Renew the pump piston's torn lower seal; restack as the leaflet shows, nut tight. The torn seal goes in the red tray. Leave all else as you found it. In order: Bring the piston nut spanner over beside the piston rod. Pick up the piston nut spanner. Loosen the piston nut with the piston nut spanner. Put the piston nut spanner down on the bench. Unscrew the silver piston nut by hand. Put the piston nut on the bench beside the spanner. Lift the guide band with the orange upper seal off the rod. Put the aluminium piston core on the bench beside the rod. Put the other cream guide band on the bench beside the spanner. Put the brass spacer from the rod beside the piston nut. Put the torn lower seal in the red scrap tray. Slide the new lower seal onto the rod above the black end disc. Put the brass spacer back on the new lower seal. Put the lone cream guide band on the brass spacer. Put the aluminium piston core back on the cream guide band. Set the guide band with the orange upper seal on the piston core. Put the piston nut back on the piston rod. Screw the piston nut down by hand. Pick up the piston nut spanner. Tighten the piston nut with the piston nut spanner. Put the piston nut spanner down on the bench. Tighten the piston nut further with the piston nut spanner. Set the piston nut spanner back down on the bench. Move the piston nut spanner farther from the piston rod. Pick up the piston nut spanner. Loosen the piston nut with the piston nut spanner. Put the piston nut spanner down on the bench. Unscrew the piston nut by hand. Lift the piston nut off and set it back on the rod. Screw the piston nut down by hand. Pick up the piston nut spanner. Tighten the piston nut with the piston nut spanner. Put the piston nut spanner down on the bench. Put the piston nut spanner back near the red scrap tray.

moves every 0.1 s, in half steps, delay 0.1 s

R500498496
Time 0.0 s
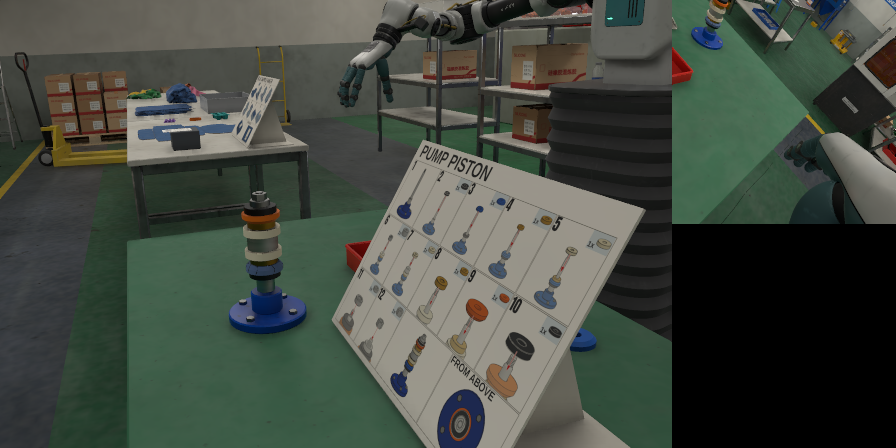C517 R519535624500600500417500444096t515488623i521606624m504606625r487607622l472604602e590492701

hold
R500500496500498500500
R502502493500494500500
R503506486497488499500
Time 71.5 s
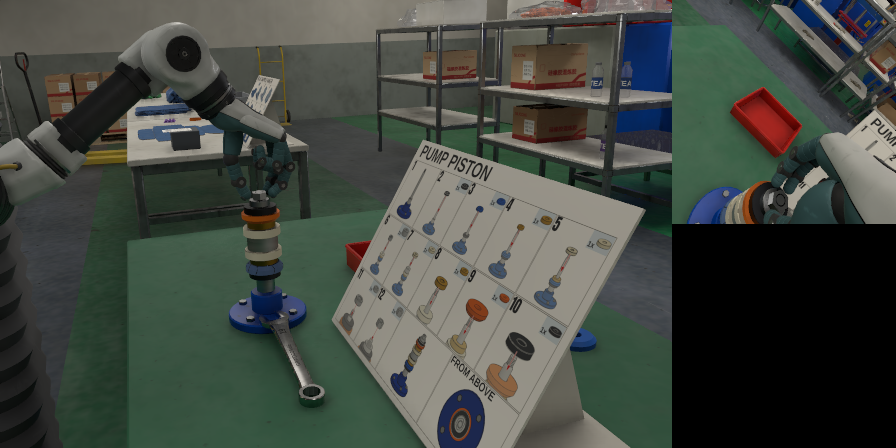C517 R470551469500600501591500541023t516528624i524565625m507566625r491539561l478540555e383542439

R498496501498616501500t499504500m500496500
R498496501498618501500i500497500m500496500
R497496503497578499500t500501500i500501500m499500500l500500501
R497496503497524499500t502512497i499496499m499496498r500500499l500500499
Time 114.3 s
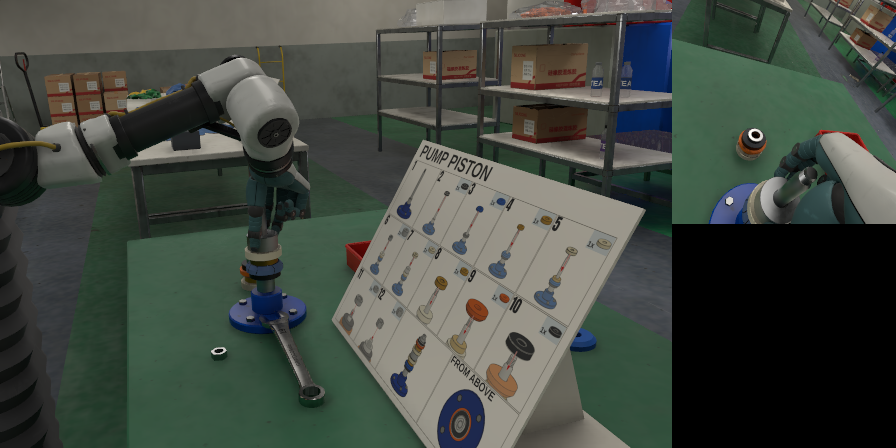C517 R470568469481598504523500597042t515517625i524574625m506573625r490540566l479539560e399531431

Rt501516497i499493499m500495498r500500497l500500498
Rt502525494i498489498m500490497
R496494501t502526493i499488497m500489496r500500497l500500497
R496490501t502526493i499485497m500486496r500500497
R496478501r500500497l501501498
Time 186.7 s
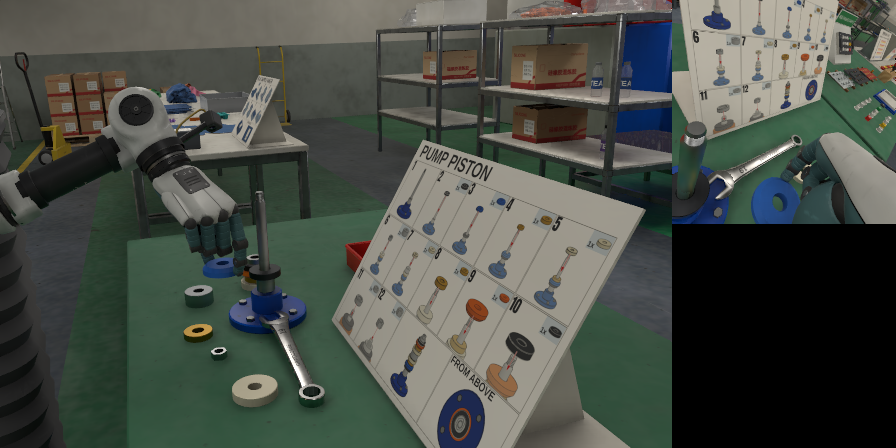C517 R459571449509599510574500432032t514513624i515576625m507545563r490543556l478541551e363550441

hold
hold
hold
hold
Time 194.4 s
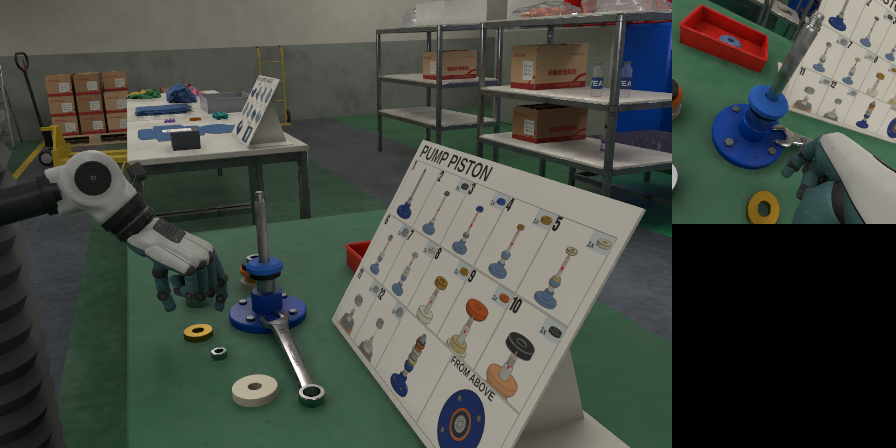C517 R446589454501599514600500492037t515511624i515583626m506543574r490540566l479539560e345548425

R500538504
R501524502
R501514502
hold
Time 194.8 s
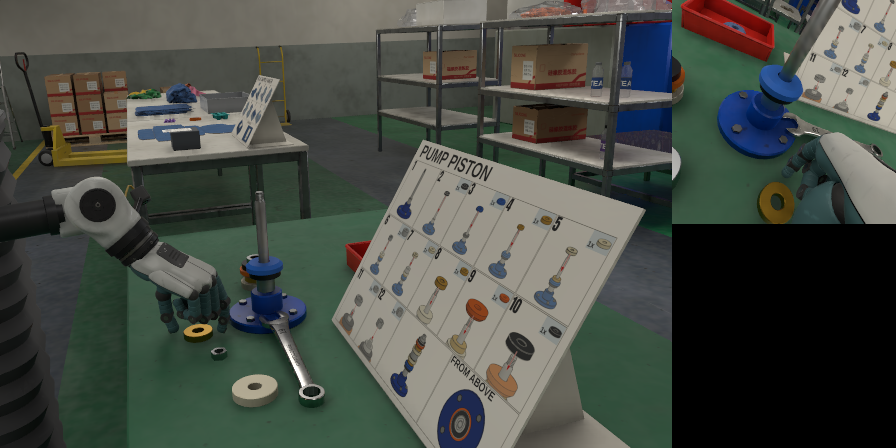C517 R446597455501599514600500492037t515511624i515583626m506543574r490540566l479539560e344548427

hold
Rt501506500i500496500
hold
Ri500496500
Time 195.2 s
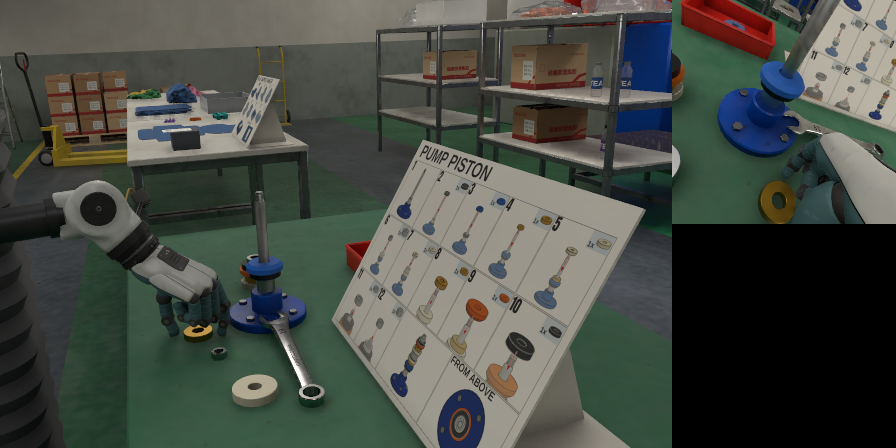C517 R446598455501599514600500492033t515514624i515580626m506543574r490540566l479539560e344548427

Rt500504500i500495500
Rt500504500i500495500
Rt500504500i500494500
Rt500504500i500494500
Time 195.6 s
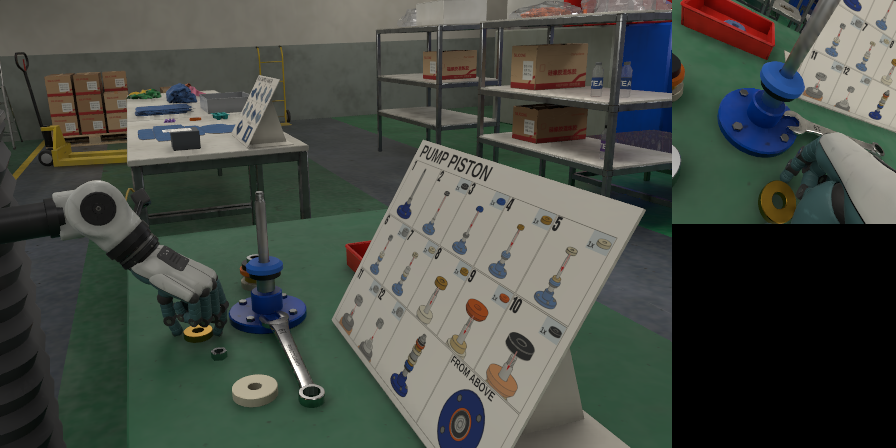C517 R446598455501599514600500492028t515517625i515575626m506543574r490540566l479539560e344548427

Rt500504500i500494500
Rt500505500i500493500
R499500503t500504499i500494498
Rt500510498i501489497m500500498r500500497l500500498
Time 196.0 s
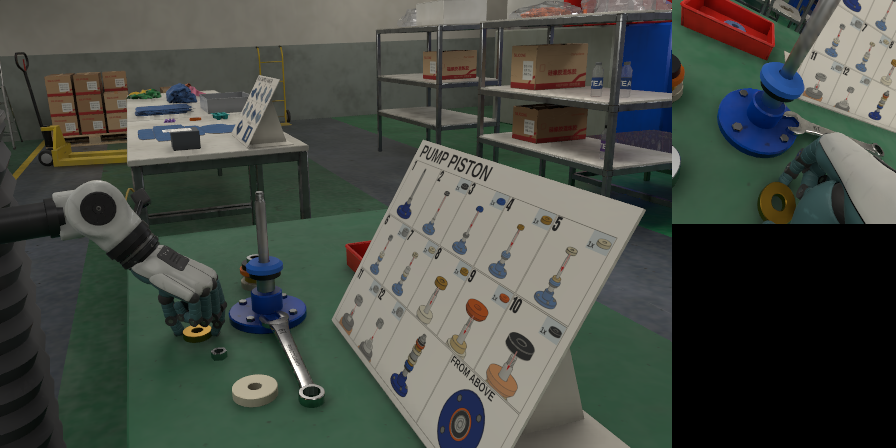C517 R446598455502599514600500492024t515518625i515572626m506543574r490540566l479539560e344548427

Rt501516497i502484496m500500497l501500497
Rt501516497i502484496m500500497r500500497
R501494502t501517497i502484496m500500497r500500497l501501497
R501488502m500500497r500500497
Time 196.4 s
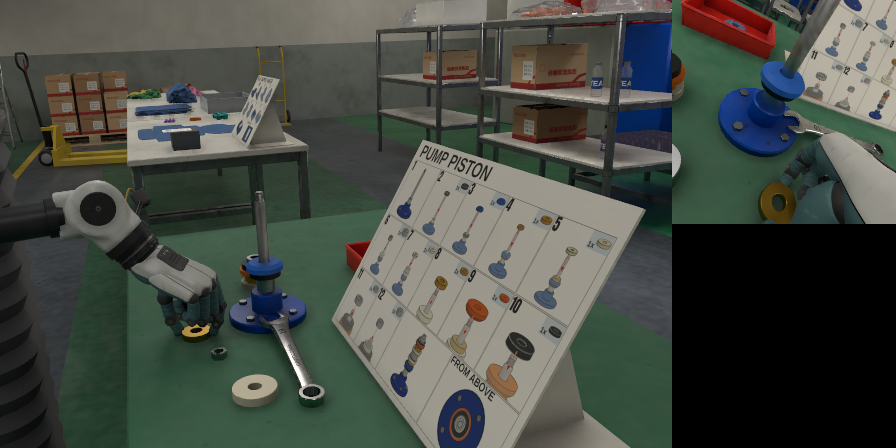C517 R446598455501599514600500492023t515519624i515570625m506543571r490540563l479539557e344548427

R501468502m500500497r500500497l500500498
R501452502m500500497r500500497l500500498
R501448502
R501458502m500500497r500501497l500501498
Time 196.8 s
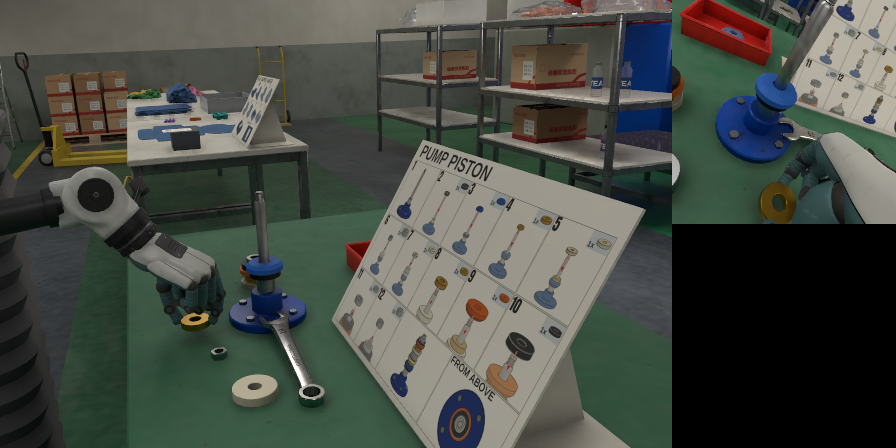C517 R446592455501599514600500492022t515519624i515570625m506544567r491540559l479540554e344548426

R501474502
hold
Rm500501498r499501499l500501499
hold
R499498503
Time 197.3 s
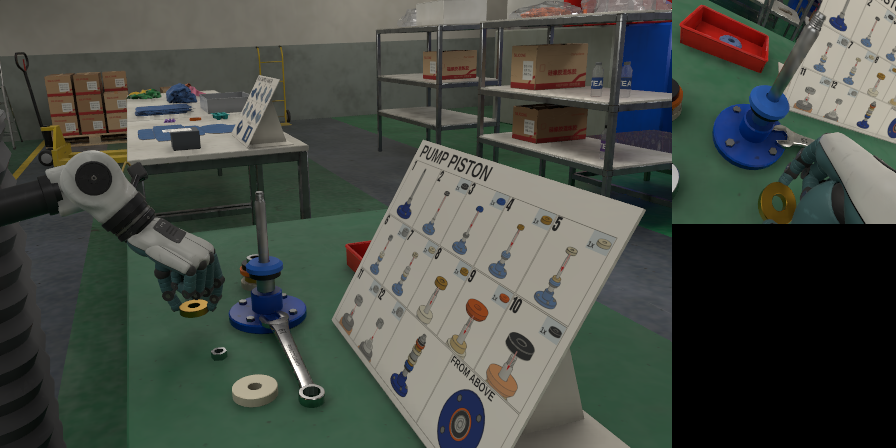C517 R446588454501599514600500492023t515519624i515570625m506544563r490541557l478541552e345548425

Rr500502499
hold
hold
R498498501
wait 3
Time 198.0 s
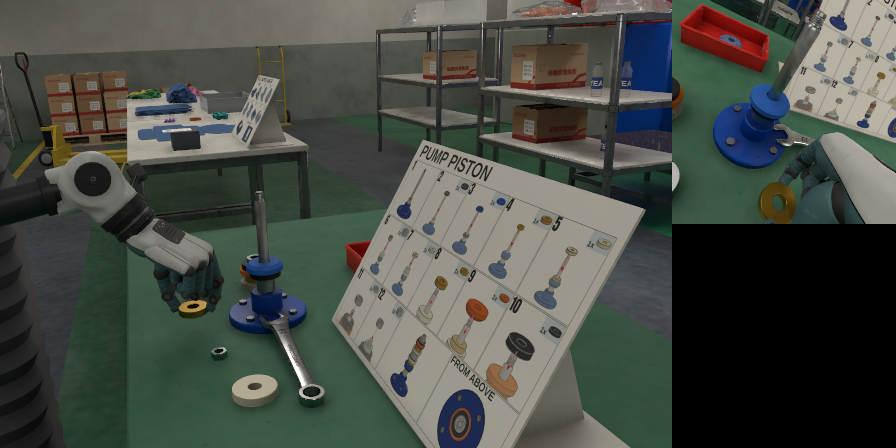C517 R446589454501599514600500492023t515519624i515570625m506545563r490543556l478542551e345548425

R504482505500492500500
R508462510500482500500
R517428515500466500500
R521404520498454501500
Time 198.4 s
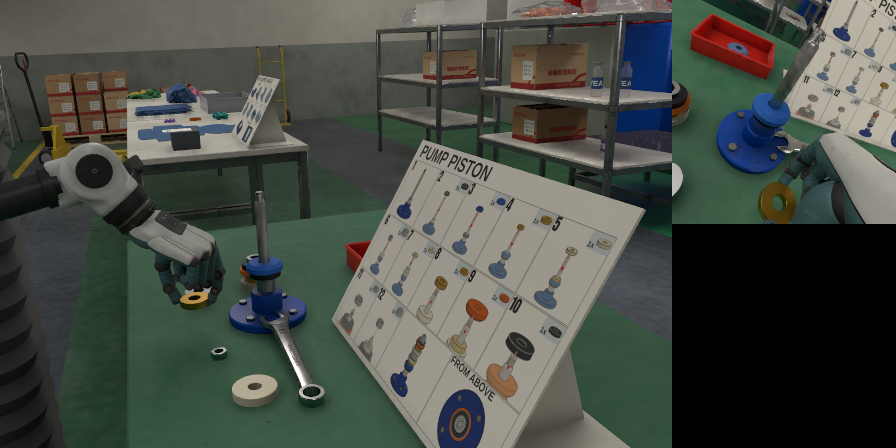C517 R447584455500599514600500500023t515519624i515570625m506545563r490543556l478542551e346547423

R524384523498444501500
R527374526500440500500
R530374527500438500500
R536378531500436500500
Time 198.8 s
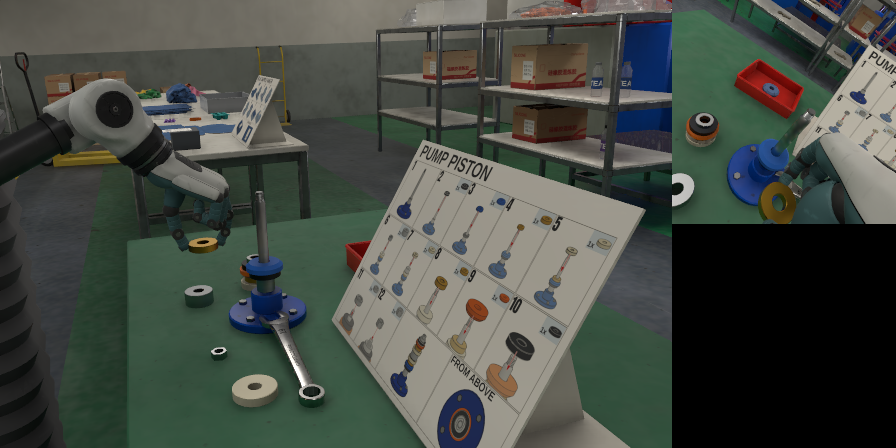C517 R451563459496599512593500536023t515519624i515570625m506545563r490543556l478542551e361541409

R552398535501436502500
R569420540501438502500
R576454541500448500500
R571484539499460498500
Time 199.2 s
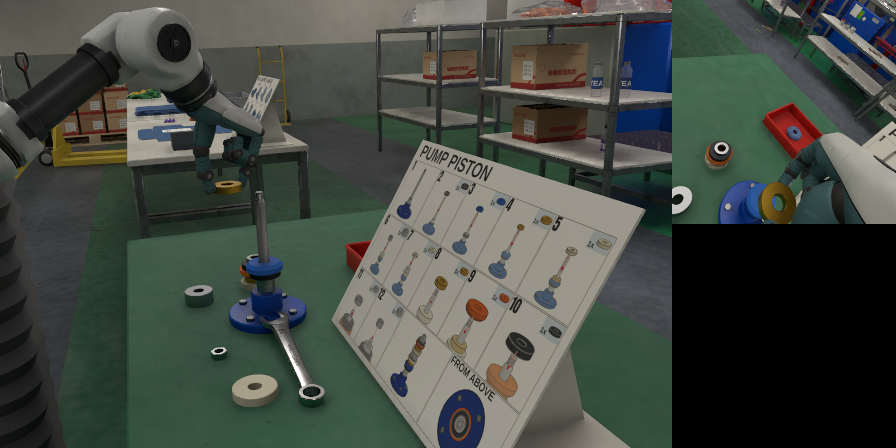C517 R462545465491599509570500571023t515519624i515570625m506545563r490543556l478542551e385531406

R545506527500478500500
R520510514500490500500
R503506503
hold
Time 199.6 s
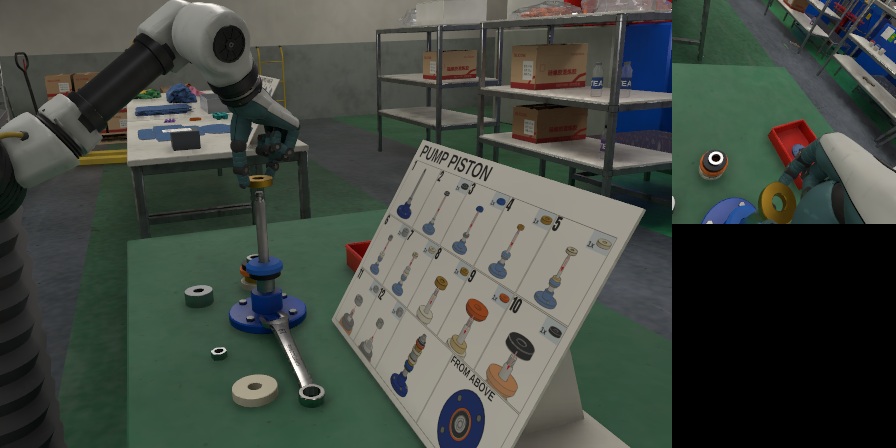C517 R470546470489599507559500581023t515519624i515570625m506545563r490543556l478542551e396532420

hold
hold
hold
hold
hold
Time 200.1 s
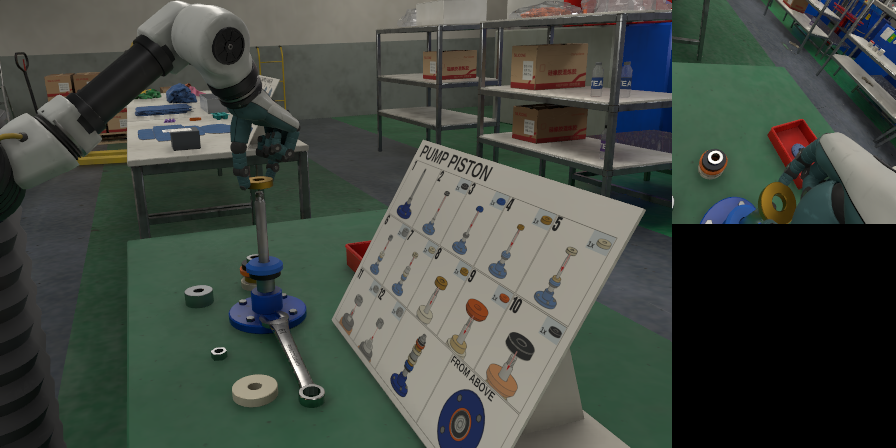C517 R470546470490599507559500580023t515519624i515570625m506545563r490543556l478542551e396532420

R496494501
hold
hold
R498496501
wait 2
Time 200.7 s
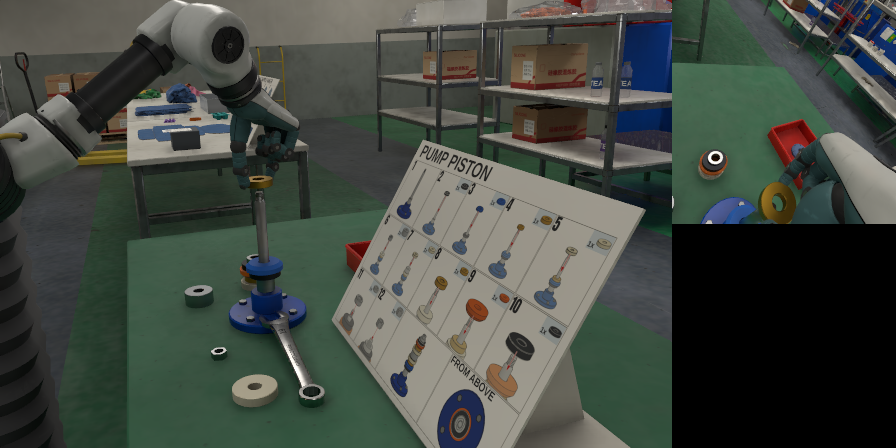C517 R470546470490599507559500580023t515519624i515570625m506545563r490543556l478542551e396532420

R496498501
R496500501
R496504501
R498508501
R498514501
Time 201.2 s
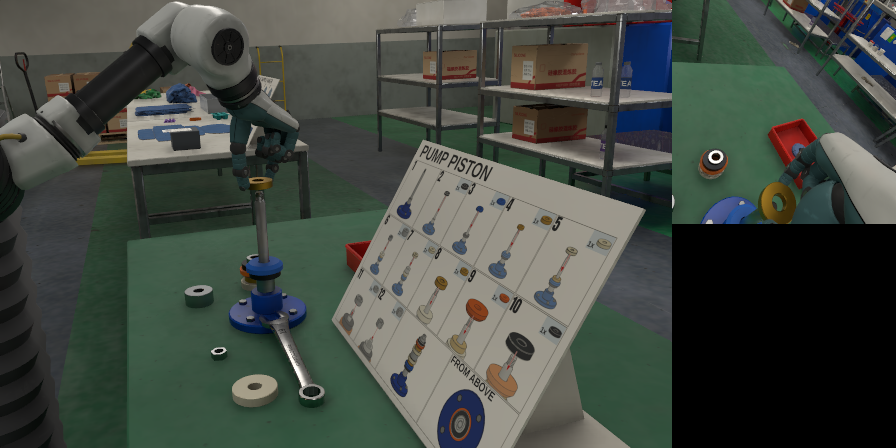C517 R470546470490599507559500580023t515519624i515570625m506545563r490543556l478542551e395533420

R498518501
R497520503
R496522501
R498526501501500502500
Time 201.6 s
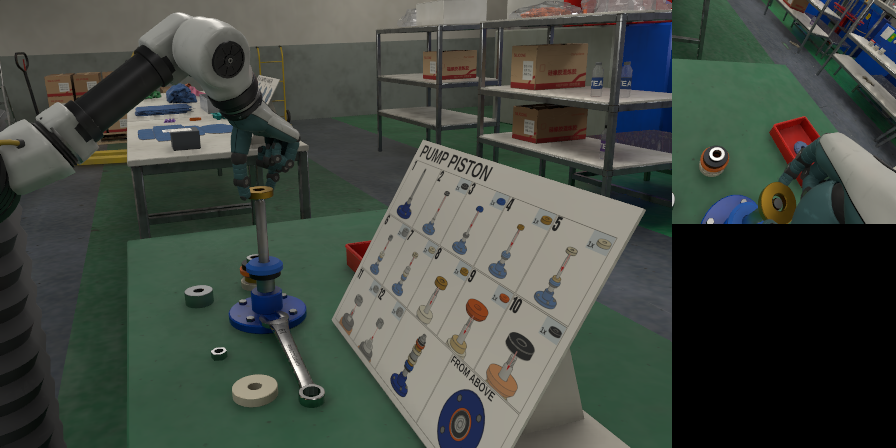C517 R470550470490599508559500580023t515519624i515570625m506545563r490543556l478542551e394534421

R500528500504500505500
R502532499513500516500
R503536497521500526500
R505538496526500535500
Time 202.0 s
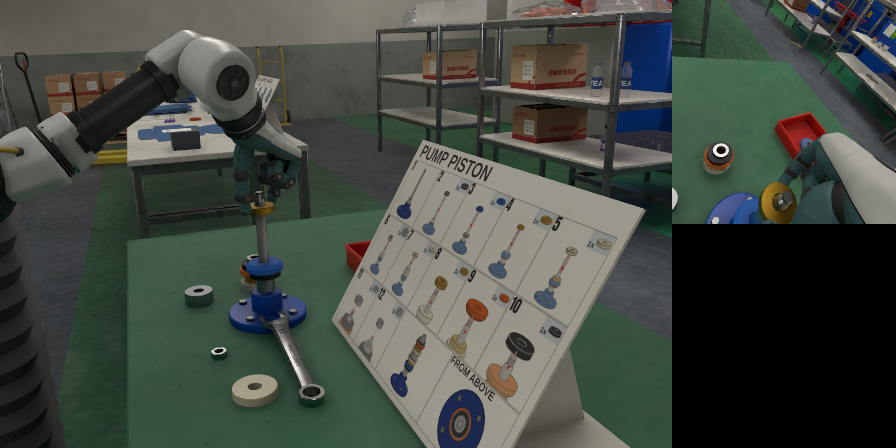C517 R470557470485598511559500581023t515519624i515570625m506545563r490543556l478542551e393534420

R505540496527500537500
R504546499522500530500
R500552500515500518500
R498552501507500508500
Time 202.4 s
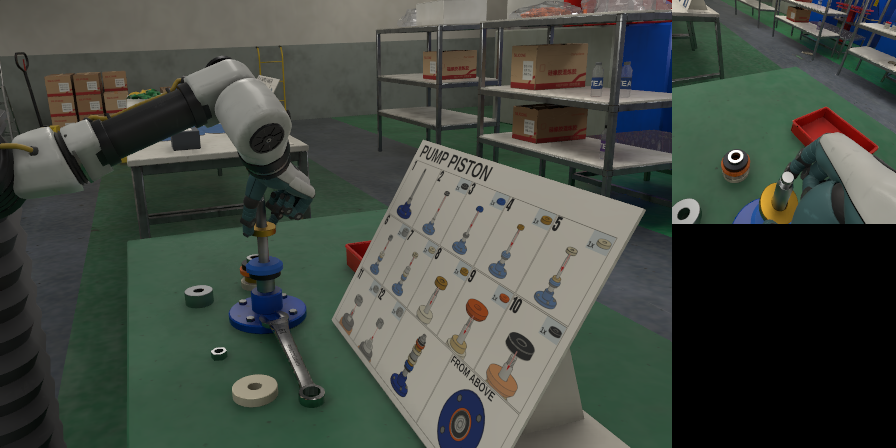C517 R471565469463589527559500581023t515519624i515570625m506545563r490543556l478542551e398531420

R496544501t501512498i501488498
R496528501t500504499i500496499
R496516501t500499500i500501500
Rt500497500i500503500
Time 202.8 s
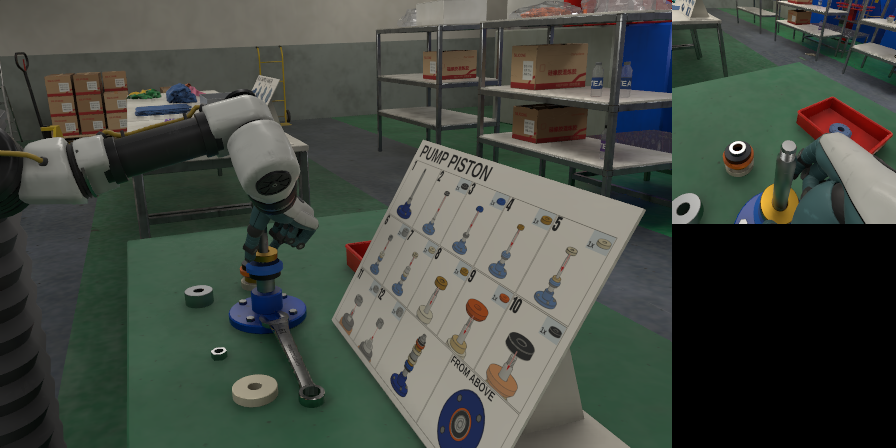C517 R471574469460586530559500581024t515519624i515571626m506545563r490543556l478542551e398532423

Rt501495500i501505500
Rt500491500i500511500m500499505r500498504l500499502
Rt500495500i500509500m500498507r500499503l500498505
Ri500505500m500499507r500498506l500499504
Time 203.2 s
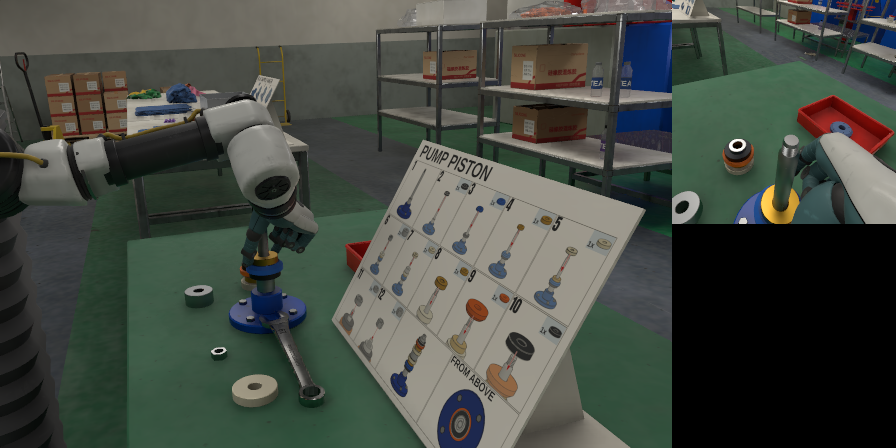C517 R471575469460587530559500581033t515513624i515577626m506544564r490543557l478541552e398532423

Rm500500506r500499504
Rm500501504r500500504l501500502
R500492500r500500502
R503484497m500500501r500500502l500500502
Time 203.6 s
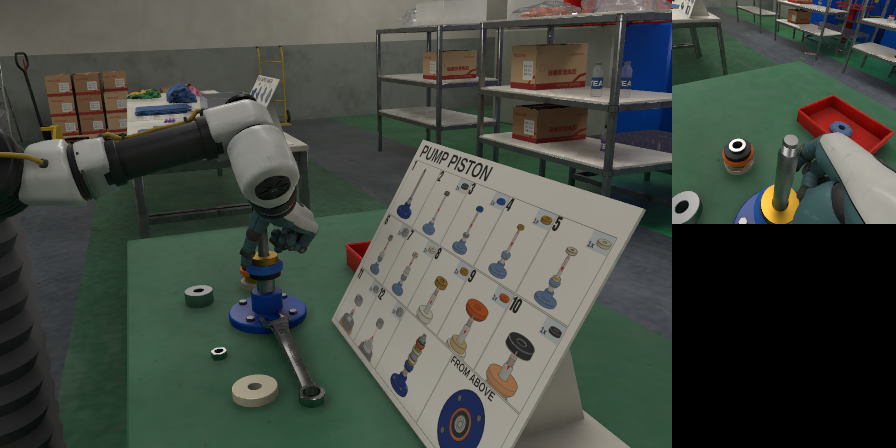C517 R471575469460587530559500581037t515511624i515582626m506543573r490541563l478540556e398532423

R512468491m500500501r500500502l500500502
R521446481500502500500r500500502
R526442466497512499500r500499501
R519454450494526496500r500499501l501499501
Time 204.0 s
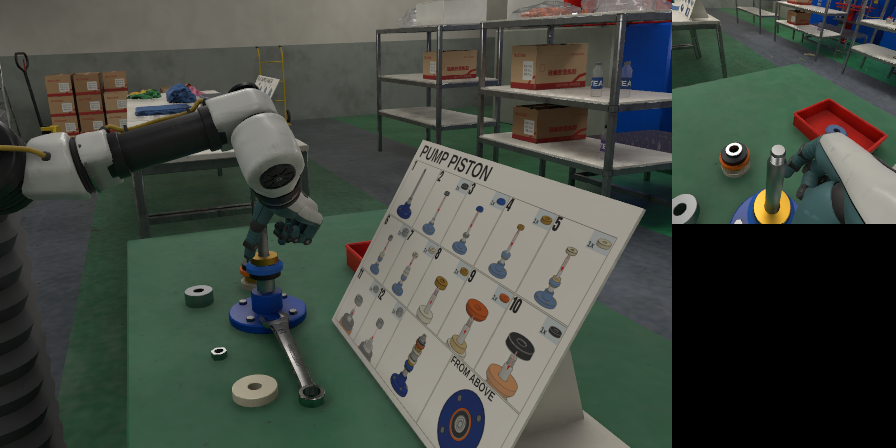C517 R474568467460587530560500580037t515511624i515582626m506544574r490541566l478540559e401528420

R505484431491546493500t500494500i500506500
R493510417487564490500
R484530410485576489500
R482536410483578489500
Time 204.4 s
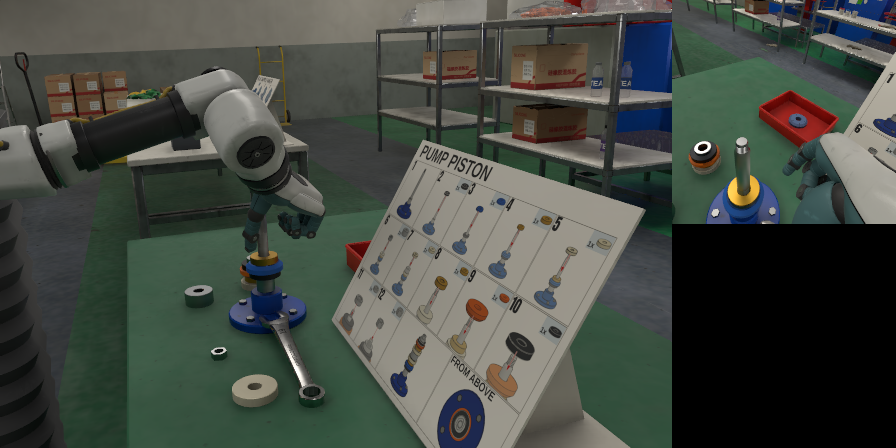C517 R476566455472590534579501561043t515507624i515587626m506544574r490540566l479539560e392528407

R484538414482580492500
R484538416481580495500
R486538415480580497500
R488540414480580499500
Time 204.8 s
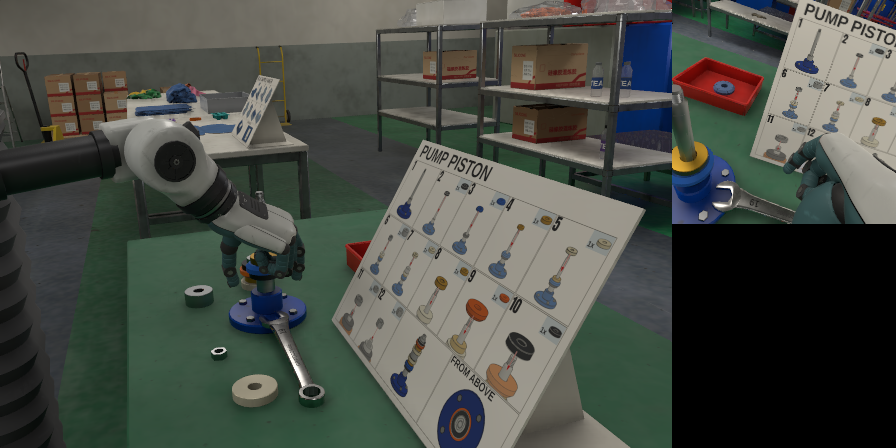C517 R474575436498595530600500507046t515505624i515588626m506544574r490540566l479539560e372528393

R490540414480580504500
R491538417481578505500
R491534428483568507500
R493524449488550507500
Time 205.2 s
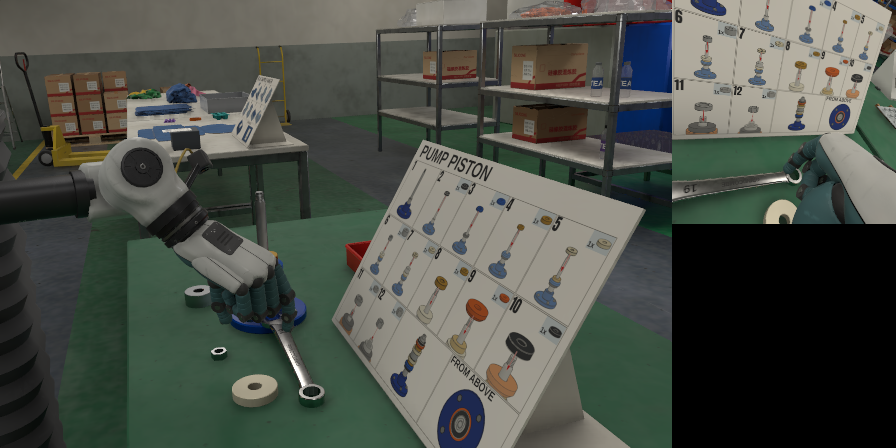C517 R473581420508598519592500462046t515505624i515588626m506544574r490540566l479539560e368532397

R497514469491528506500
hold
R499502498498504501500
R499498503
